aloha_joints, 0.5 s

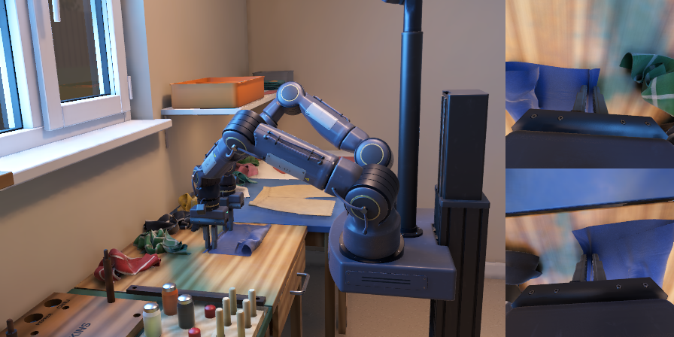R joints 6 54 11 84 -39 50 -62, 546 -186 773, 0 0 -100, -100 0 0, 10. L joints -13 69 17 69 -42 58 -42, 550 -22 773, 0 -1 -100, 100 0 0, 11. Torso joints 469. Base. Camera 44 1354 1353, 25 -94 -23, -97 -25 -4
[-0.225, 1.202, 0.303, 1.205, -0.734, 1.019, -0.738, 0.10, 0.108, 0.939, 0.193, 1.466, -0.688, 0.870, -1.080, 0.09, 0.469, 0.000, 0.000, 0.000]

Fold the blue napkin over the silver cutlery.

[-0.230, 1.209, 0.299, 1.199, -0.734, 1.026, -0.736, 0.05, 0.109, 0.945, 0.193, 1.462, -0.687, 0.872, -1.081, 0.05, 0.469, 0.000, 0.000, 0.000]
